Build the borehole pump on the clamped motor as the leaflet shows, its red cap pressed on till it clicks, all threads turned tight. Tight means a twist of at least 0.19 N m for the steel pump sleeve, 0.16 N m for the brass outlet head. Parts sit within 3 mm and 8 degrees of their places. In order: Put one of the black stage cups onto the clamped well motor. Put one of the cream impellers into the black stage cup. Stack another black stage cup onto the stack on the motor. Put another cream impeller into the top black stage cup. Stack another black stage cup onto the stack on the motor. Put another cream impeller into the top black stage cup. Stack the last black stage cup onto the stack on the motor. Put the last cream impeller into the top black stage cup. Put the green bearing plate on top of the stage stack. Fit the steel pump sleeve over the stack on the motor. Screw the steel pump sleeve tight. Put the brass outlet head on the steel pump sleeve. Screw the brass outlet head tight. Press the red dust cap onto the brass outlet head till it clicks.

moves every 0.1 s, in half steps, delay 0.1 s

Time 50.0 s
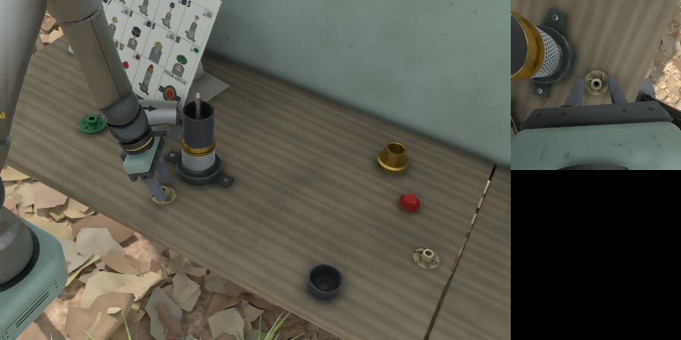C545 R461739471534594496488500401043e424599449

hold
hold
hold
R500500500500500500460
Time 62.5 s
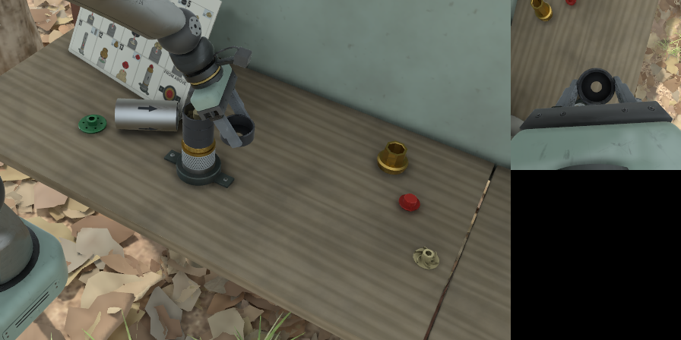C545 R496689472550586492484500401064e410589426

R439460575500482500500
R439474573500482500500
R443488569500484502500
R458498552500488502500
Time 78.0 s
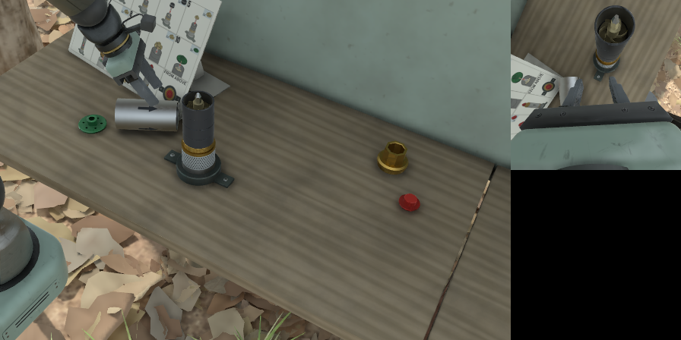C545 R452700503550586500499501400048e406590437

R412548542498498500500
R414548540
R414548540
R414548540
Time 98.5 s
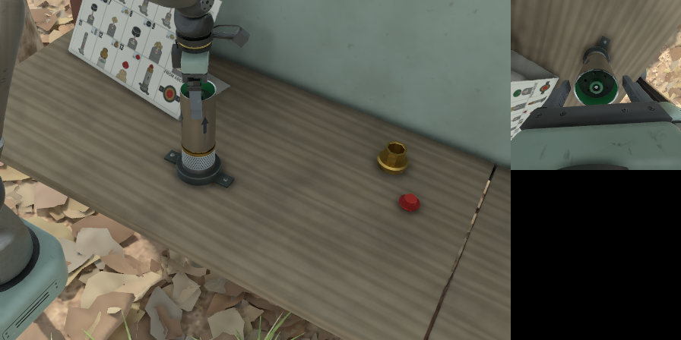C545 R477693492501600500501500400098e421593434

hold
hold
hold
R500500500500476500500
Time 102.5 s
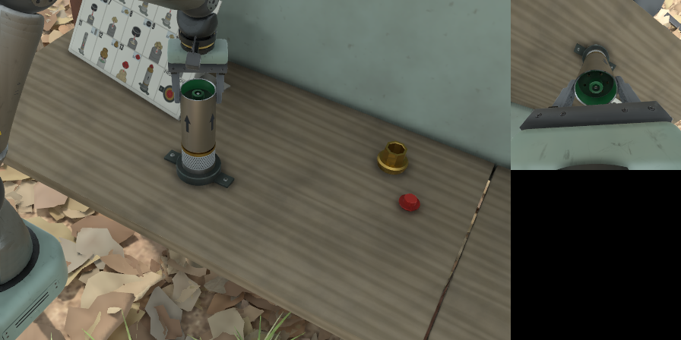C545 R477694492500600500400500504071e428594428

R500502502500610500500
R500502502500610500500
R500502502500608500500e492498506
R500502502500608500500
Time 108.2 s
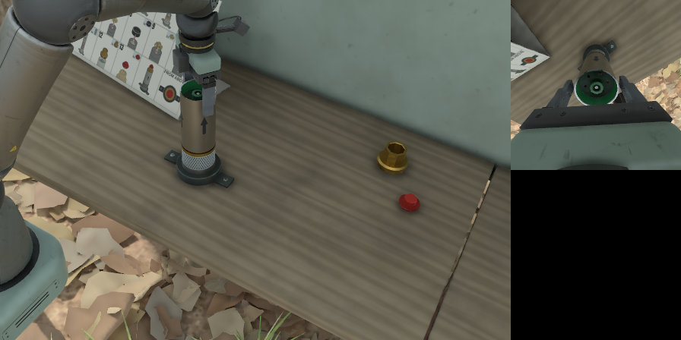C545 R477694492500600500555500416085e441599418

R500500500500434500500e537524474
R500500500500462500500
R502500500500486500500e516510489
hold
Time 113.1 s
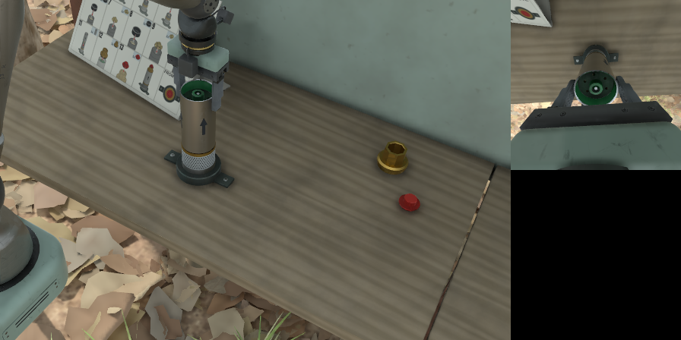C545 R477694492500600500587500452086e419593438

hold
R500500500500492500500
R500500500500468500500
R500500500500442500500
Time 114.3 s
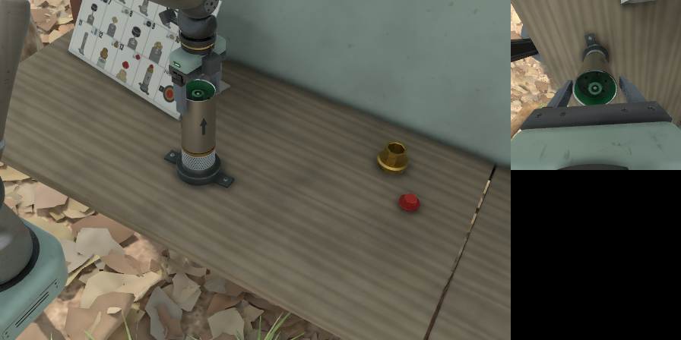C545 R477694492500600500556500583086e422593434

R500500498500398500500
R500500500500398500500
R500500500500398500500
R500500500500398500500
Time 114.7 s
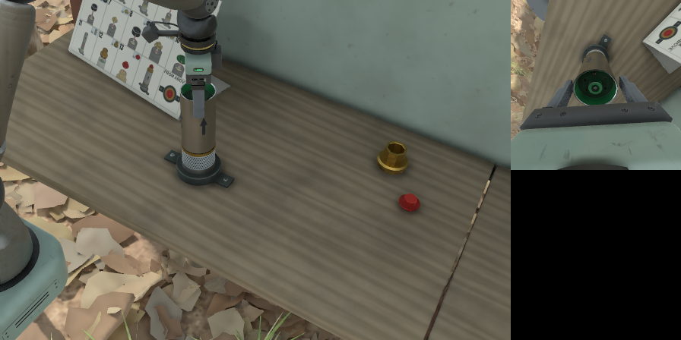C545 R477694492500600500481500598086e424594432

R500502500500396500500
R500502500500396500500e517504485
R500500500500398500500
R500500500500398498500
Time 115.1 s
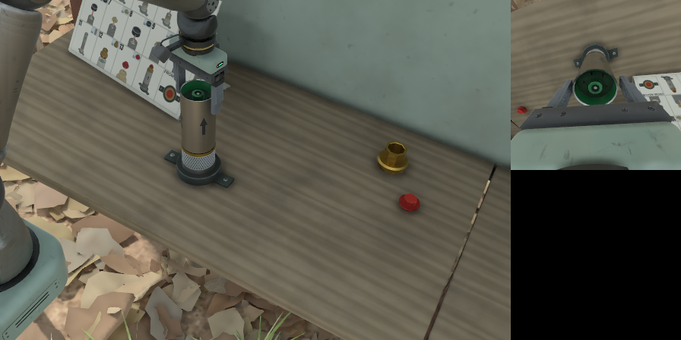C545 R477694492500600500417500556086e427594429

R500500500500398498500
R500500500500398500500
R500500500498398500500
R500500500498398500500e521506483
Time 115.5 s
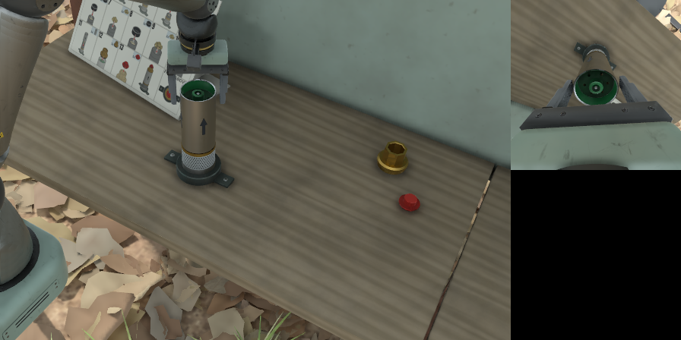C545 R477694492500600500402500481086e430595426

R500500500500396500500
R502500498500396500500
R500500500500398500500
R500500500500398500500
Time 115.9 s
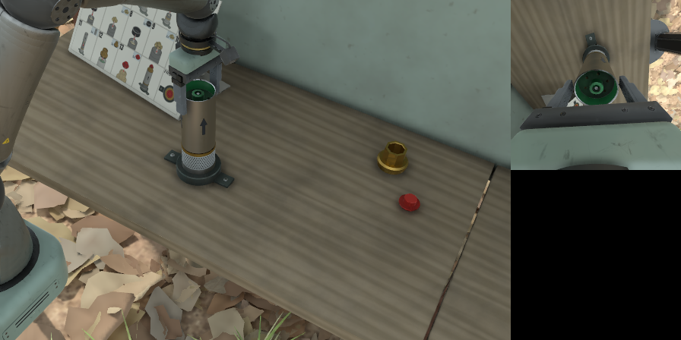C545 R477694492500600500444500417086e434596423

R500500500500398500500e527514477
R500500500500398500500
R500500500500398500500
R500500500500398500500
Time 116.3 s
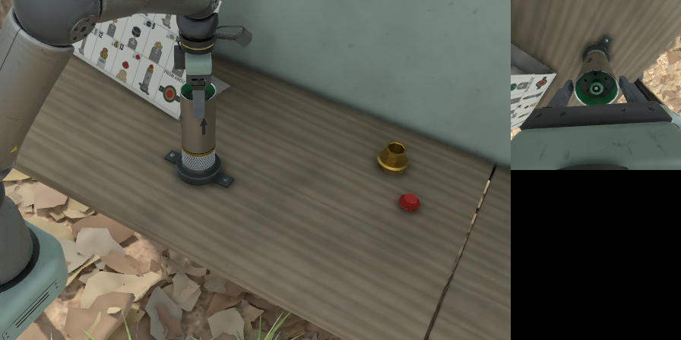C545 R477694492500600500519500402086e440599418

R500502500500398500500
R500500500500404500500
R500500500500424500500e533522479
R500500500500448500500e533524479
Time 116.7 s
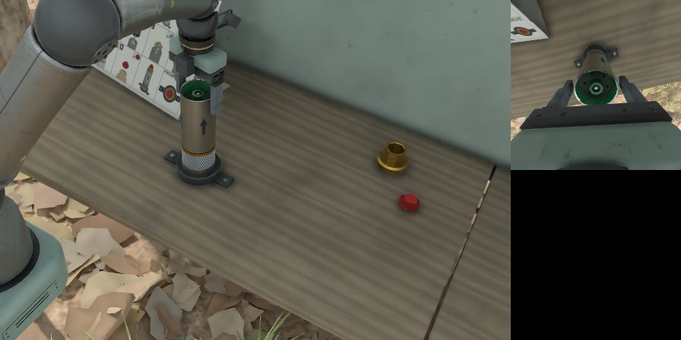C545 R477694492500600500580500440086e446603414

R500500500500474500500
R500500500
hold
R500500500500500500473
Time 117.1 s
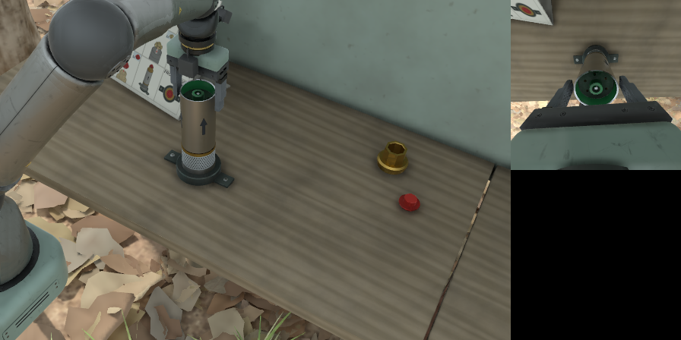C545 R477694492500600500589500455086e451606411

hold
hold
hold
R500500500500502500500
R500500500500520500500
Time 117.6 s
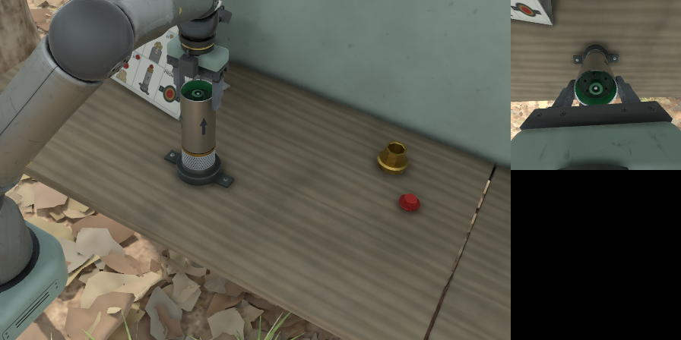C545 R477694492500600500589500455072e451606411

R500500500500546500500
R500502500500572500500
R500502500500592500500
R500502500500604500500
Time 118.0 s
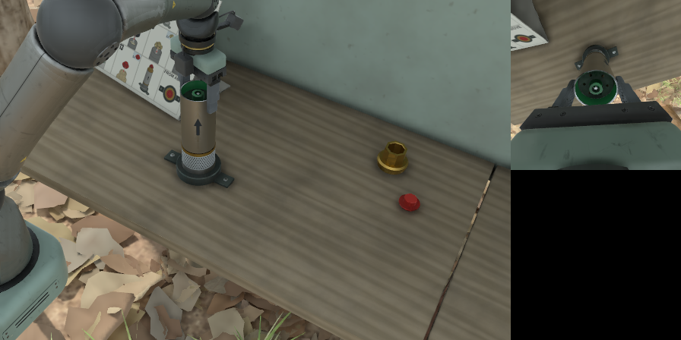C545 R477694492500600500563500423072e447603413

R498502500500606500500
R498502502500604500500
R498502502500604500500
R498502502500606500500e477488517
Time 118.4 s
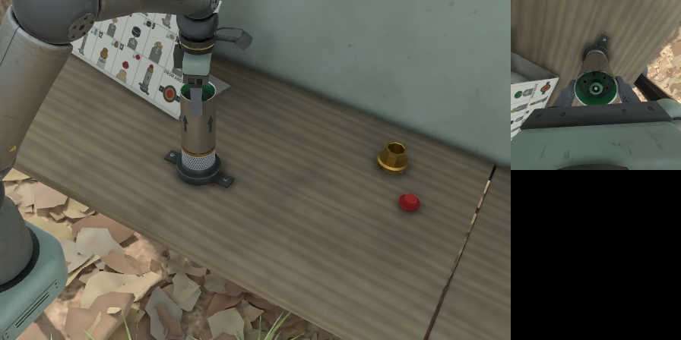C545 R477694492500600500488500401072e439599419

R500502502500606500500
R500502502500606500500
R500502502500604500500
R500502502500604500500
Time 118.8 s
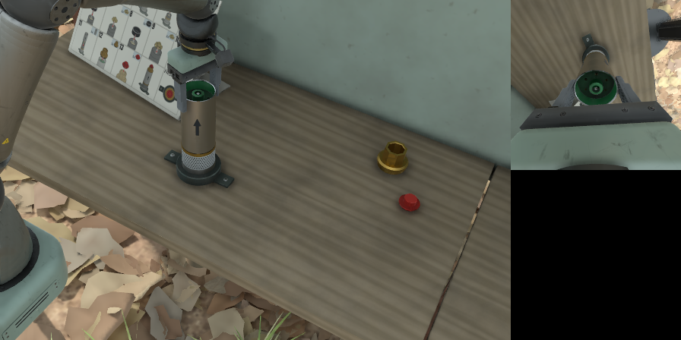C545 R477694492500600500420500440072e434596423

R500502504500606500500
R500502504500606500500
R500502504500604500500
R500502504500606500500e490496510
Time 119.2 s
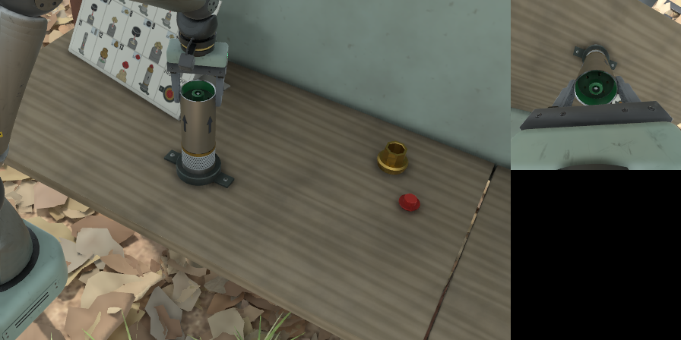C545 R477694492500600500404500526072e428594428

R500502504500606500500
R500502504500604500500
R502502502500604500500
R502502502500606500500
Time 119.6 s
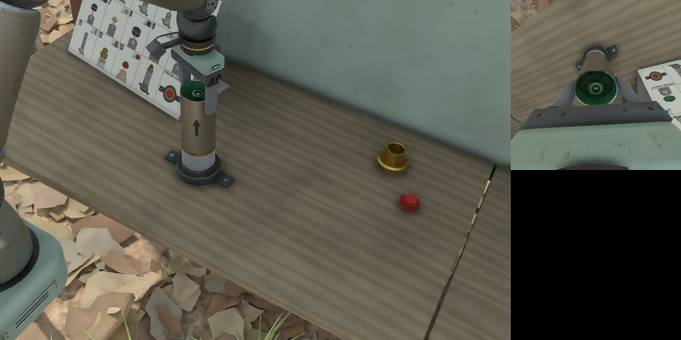C545 R477694492500600500444500583072e427594430

R502502502500606500500
R502502502500606500500
R502502502500604500500
R502502502500604500500e494500506
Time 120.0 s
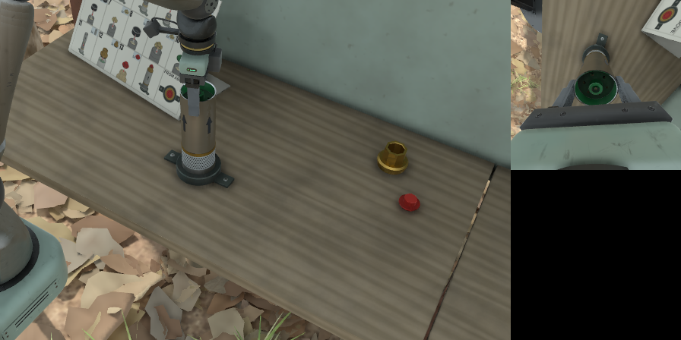C545 R477694492500600500521500598072e424593433

R502502502500606500500
R502502502500606500500
R502502502500606500500
R502502500500604500500
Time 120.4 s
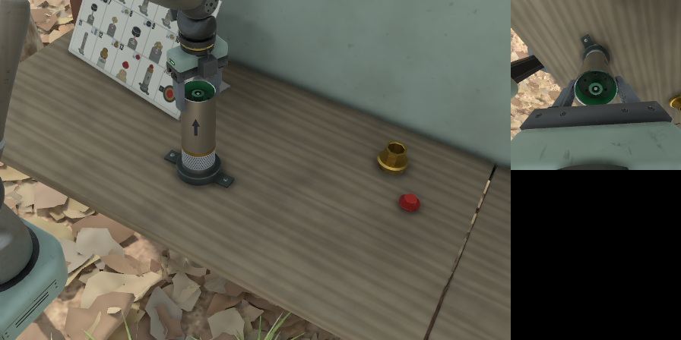C545 R477694492500600500585500553072e422593435

R500502500500604500500
R500502500500596500500
R500502500500582500500
R500502500500566500500
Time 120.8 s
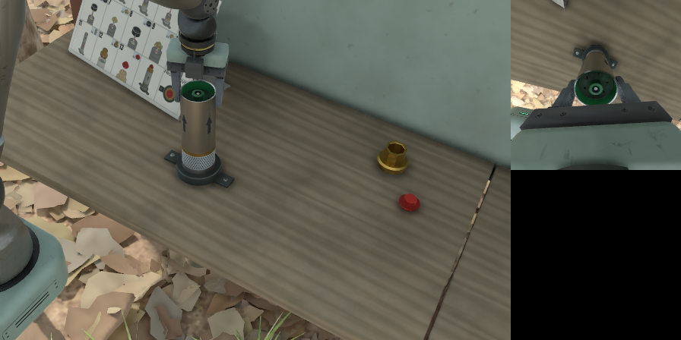C545 R477695492500600500598500481072e419593437

R500500500500550500500
R500500500500530500500
hold
R500500500500508500500
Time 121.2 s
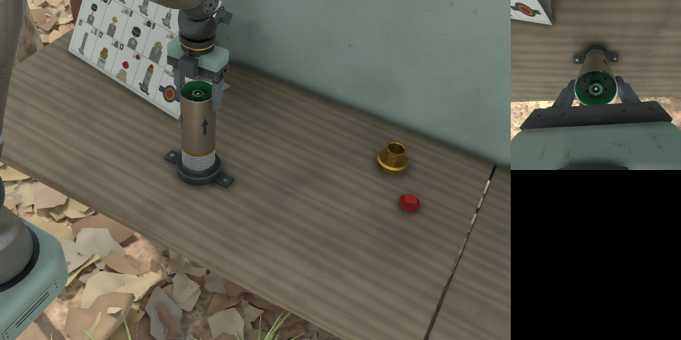C545 R477695492500600500589500455072e418593438

hold
R500500500500508500526
hold
hold
hold
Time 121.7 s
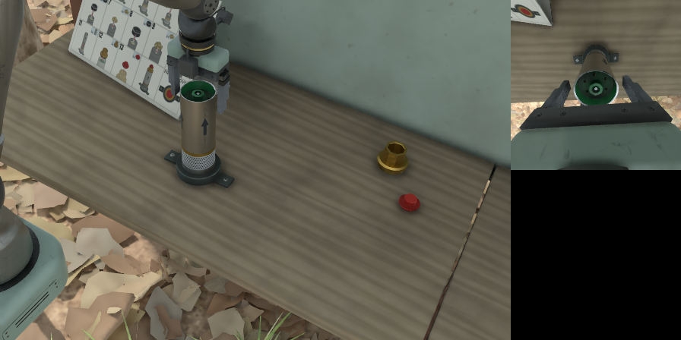C545 R477695492500600500588500453097e418593438

hold
hold
R500488500
R500474500
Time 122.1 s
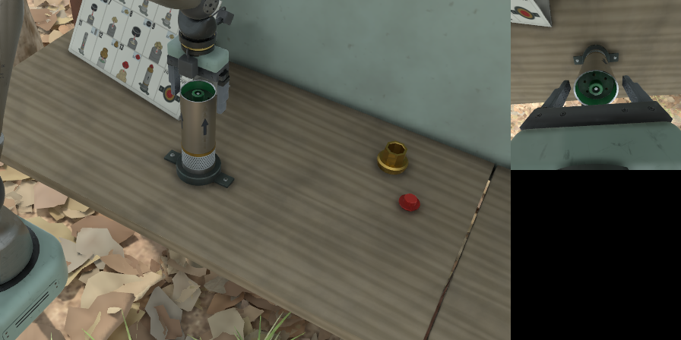C545 R477694492500600500587500452098e418593438

R504454500502500498500
R512442501502502498500
R524448503504506498500e501496484
R538464504506508498500
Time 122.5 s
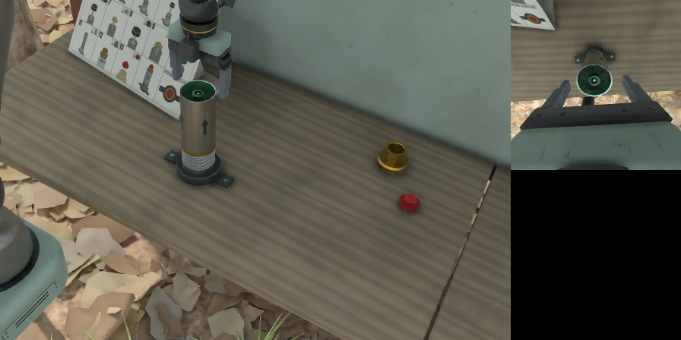C545 R479684493501600501587500450098e416592436

R554486506510512496500
R564506509512514491476
R580524508514518489500
R590536508516520489500
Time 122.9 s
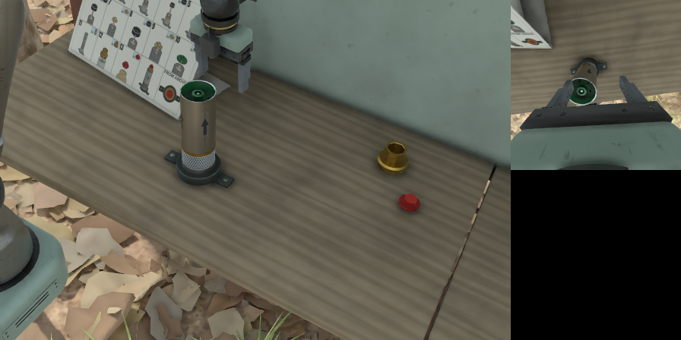C545 R492682494506599508582500442074e420593436

R597544510517520487500
R599546510517520485500
R598546508515522485500
R598546508513522485500
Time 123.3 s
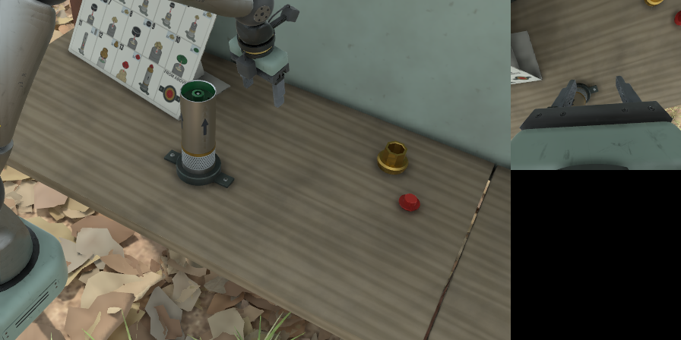C545 R513692496518597518572500430074e431598440

R598546508513522483500e545538532
R598546508513520481500e538544542
R599544510513520481500e534550549
R599544510513522481500e538554548
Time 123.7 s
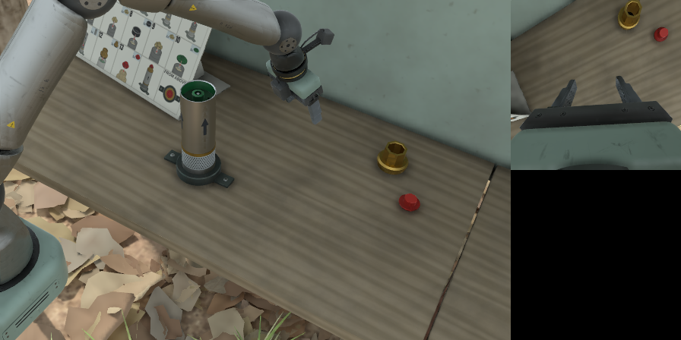C545 R534702497532592524559500420074e441607447

R598544508511522481500e540558544
R598544506511522481500e540564544
R598544506509520482500e538572546
R598544506509520480500e538580544
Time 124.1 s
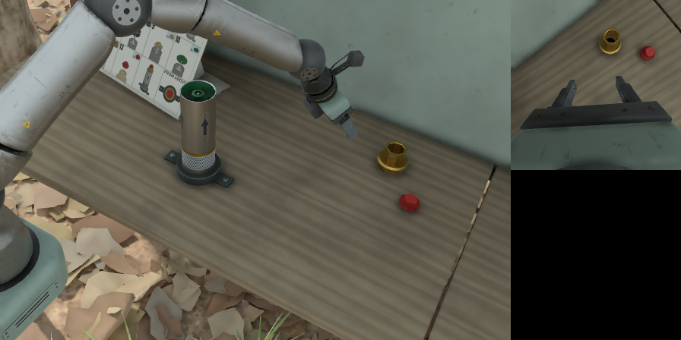C545 R556711498547585524545500411074e450620457

R594542506509520480500e536584540
R584538506507518482500e532584535
R562528505505514486500e523568527
R538518504504508492500e511546520
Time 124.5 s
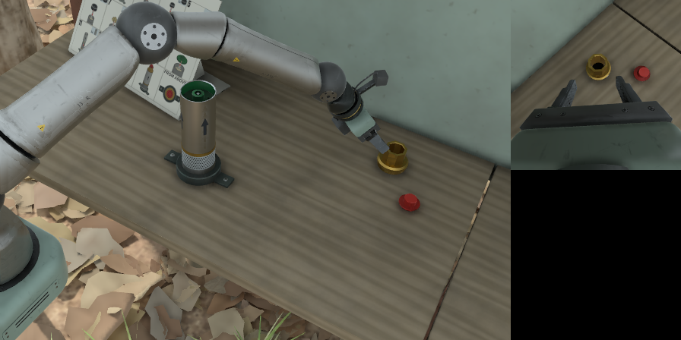C545 R576720499561576521532500405074e458639466

R518506503502504496500e504524510
R506502502500502498500
hold
hold
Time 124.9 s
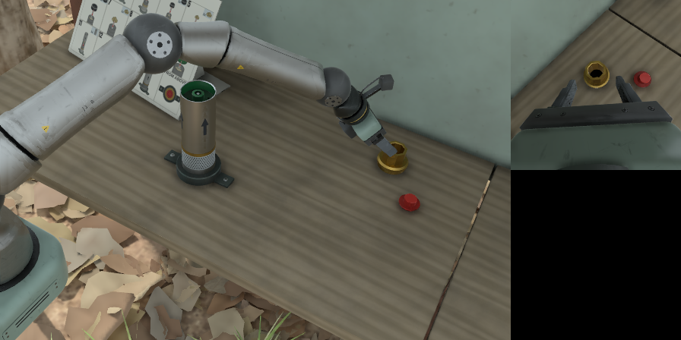C545 R579721500564574520529500404074e460645468

R508510504
R518524507
R534542510500498500500
R545550512
